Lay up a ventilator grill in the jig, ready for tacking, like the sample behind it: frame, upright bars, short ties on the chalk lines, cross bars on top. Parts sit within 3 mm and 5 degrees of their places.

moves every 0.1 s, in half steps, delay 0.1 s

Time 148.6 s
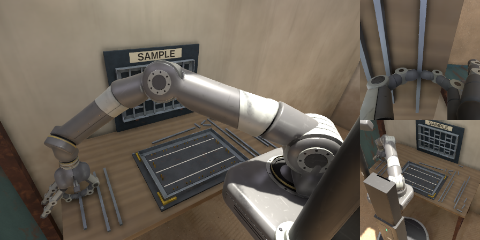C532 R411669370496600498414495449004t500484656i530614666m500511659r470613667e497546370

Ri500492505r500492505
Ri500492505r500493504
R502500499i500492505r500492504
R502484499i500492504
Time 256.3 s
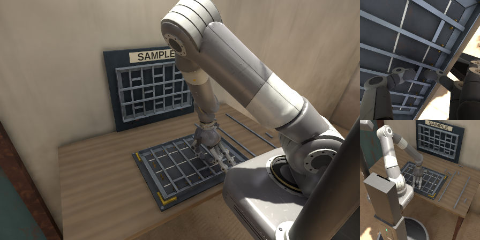C532 R546656417511599491580486441018t500478658i530621660m500520660r470623659e514512368

R595500563503472501500r500504497
R593500564501472502500i500501499
R593500564501472502500r500502498
R593500564503470501500
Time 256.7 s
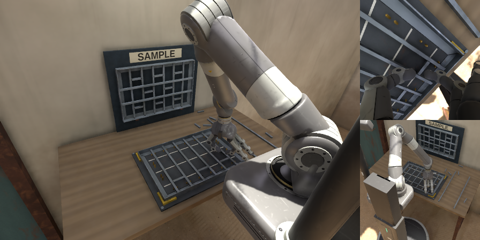C532 R567657432510599494591488460018t500478658i530625657m500520660r470624657e526511387

R593498564503470501500
R592498565502472503500
R593498564501472502500
R593500564501472502500e568512558
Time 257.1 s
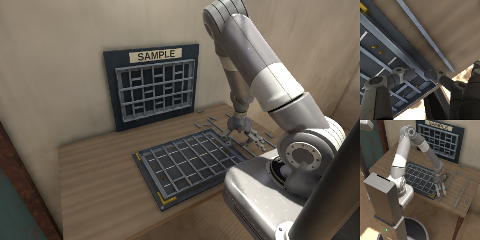C532 R588657446510600497598490482018t500478658i530625657m500520660r470625657e542511403

R593500564501472502500e571514554
R593500564501472502500e576514551
R593498564502472503500e578514547
R593498564502472503500
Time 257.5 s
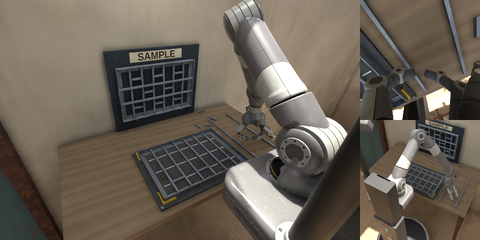C532 R609657460508600499600492504018t500478658i530625657m500520660r470625657e559515415

R593500564501472502500
R593500564501472502500
R592502562501472502500
R581508555501474502500
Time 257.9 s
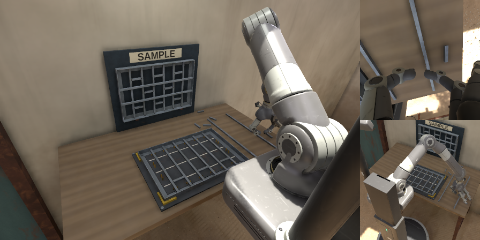C532 R630657475506600501596494526018t500478658i530625657m500520660r470625657e576522424

R565514546501480502500
R544518531503486501500
R524518515503492501500
R509512506
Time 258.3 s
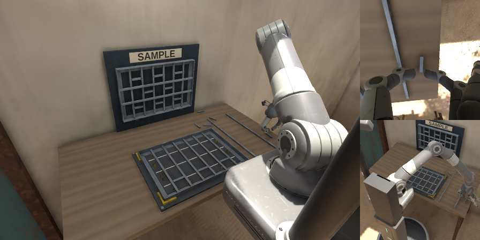C532 R643660483505600502592495540018t500478658i530625657m500520660r470625657e587528428

hold
hold
hold
hold
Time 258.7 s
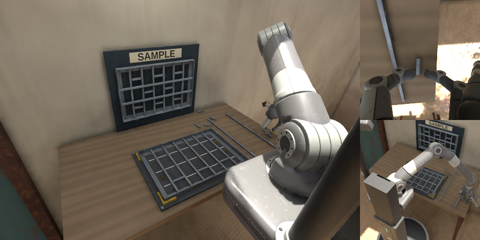C532 R643661484504600502592495540018t500478658i530625657m500520660r470625657e587529428

R496516498
R493530497
R494532499499498498500
R498526501
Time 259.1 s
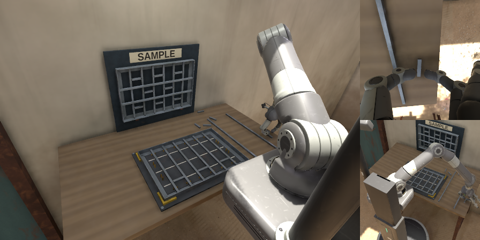C532 R643665484505600502591495540018t500478658i530625657m500520660r470625657e587532429

R500520500500500500500
R502514499
hold
hold
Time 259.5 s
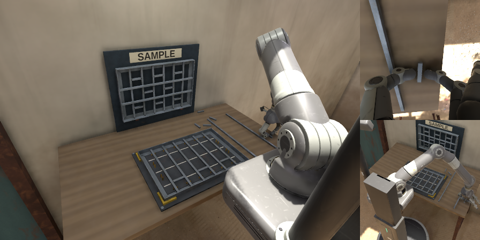C532 R642669484505600502591495541018t500479657i530625657m500520660r470625657e588533430

Rt500503501m500496500
Rt500504501m500495500
Rm500495500
Rt500504501m500495500
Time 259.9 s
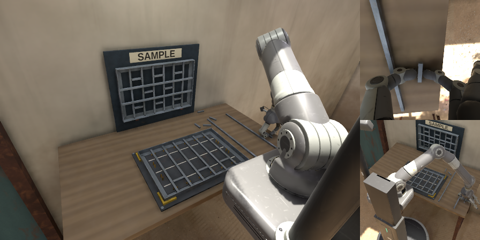C532 R642669484505600502591495541011t500482657i530625657m500516660r470625657e588533430

Rm500495500
Rt500503501m500495500
Rt500501499i500499501m500495497r500499501
Rt500506495i500495504m500487491r500494505
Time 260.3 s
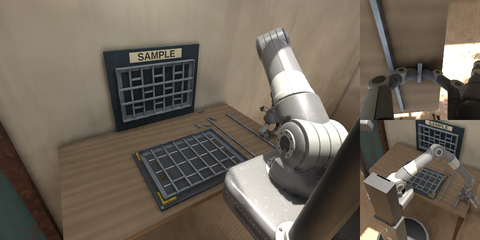C532 R642669484505600502591495541006t500483658i530625657m500513661r470625657e588533430

Rt500512492i500493506m500479485r500493506
Rt500513492i500493506m500478485r500493506
Rt500514493i500492506m500477486r500492506
R500500500i500492506r500492506
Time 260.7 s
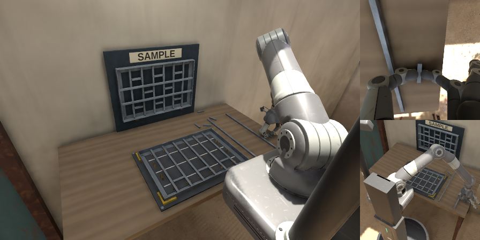C532 R643669484505600502591495540003t500484656i530617663m500511659r470617664e588534430

Ri500492506r500492506
Rt500514492i500492505m500477485r500492505
Ri500492505r500492505
R500498500i500493504
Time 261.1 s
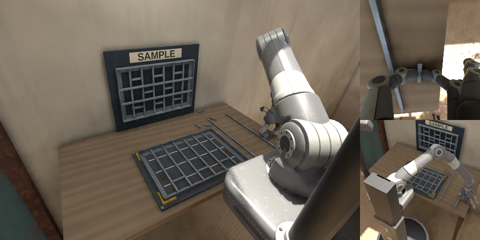C532 R643669484505600502591495540003t500485657i530607670m500511660r470607671e588534430

R500484500i500493504r500493504
R494464499500498500500
R474436493503488501500i500495503
R447422489504476500500
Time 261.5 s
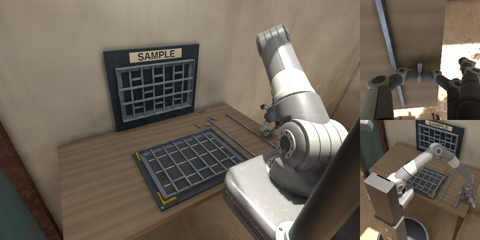C532 R640661483505600503590494544003t500485657i530600674m500511660r470600674e586527427

R420440483504462500500i500497501r500498501
R399468477504452500500
R394488476506450501500
R393498474505448504500i500497501r500498501
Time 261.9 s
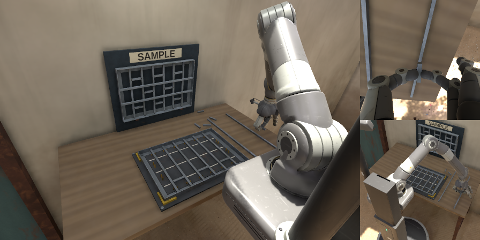C532 R620652479503600509570491571003t500485657i530597675m500511660r470599675e579511417

R393500474505448504500
R392500477505448504500
R391500475505448504500e491474475
R393500474505450504500
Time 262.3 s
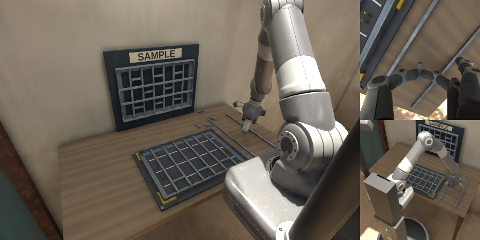C532 R595653473496599514536489593003t500485657i530595676m500511660r470598676e577504410

R394500476504450507500
R392500477504448507500
R394500476503448508500
R392500477503450508500
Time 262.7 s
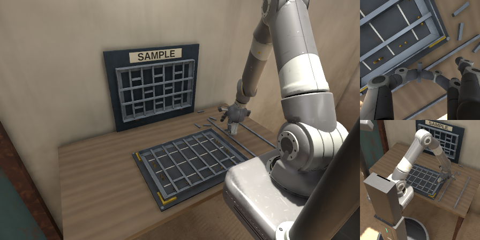C532 R571653468487598513497486599003t500485657i530595676m500511660r470598676e577501407

R395502477503450508500
R395506477501450509500
R409518480500456507500
R429528486499466506500
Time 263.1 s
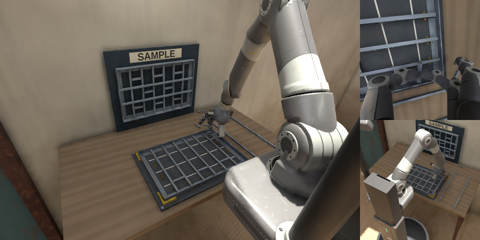C532 R548655463478597508462484591003t500485657i530595676m500511660r470598676e575502408

R457532492500480504500
R481528496499492503500
R496514498
R500504500501500502500
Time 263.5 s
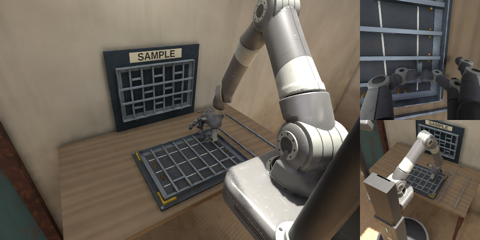C532 R542660461475597505453484587003t500485657i530595676m500511660r470598676e575507413

hold
hold
R501504502498500501500
R502510499498500504500
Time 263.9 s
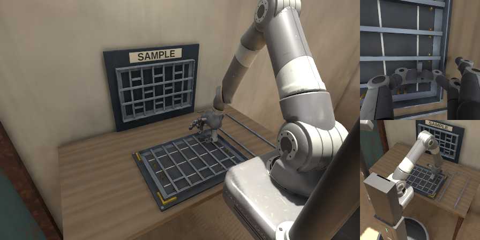C532 R542661461475597505453483587003t500485657i530595676m500511660r470598676e576507413

R503512501
R503512501
R500510500502500496500
R500510500506500491500
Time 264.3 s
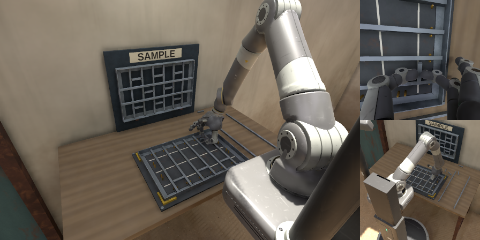C532 R542663462474597505454483587003t500485657i530595676m500511660r470598676e577509415

R500508500509500485500
R499508498511500481500
R499506498510500482500
R498506497507500486500
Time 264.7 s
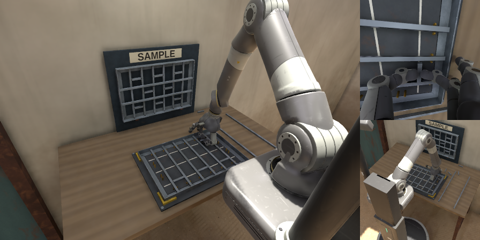C532 R542665462486598512451483586003t500485657i530595676m500511660r470598676e564508412

R497504499505500492500
hold
R501500502501500497500
hold
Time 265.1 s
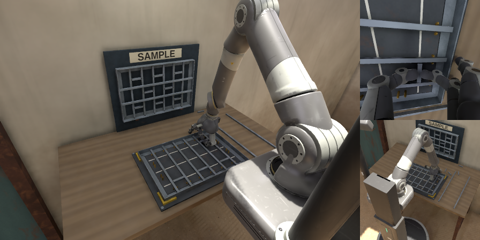C532 R542666462490598514451483585003t500485657i530595676m500511660r470598676e559509410

hold
hold
R502500499t500510494m500482489
Rt500504498m500493497
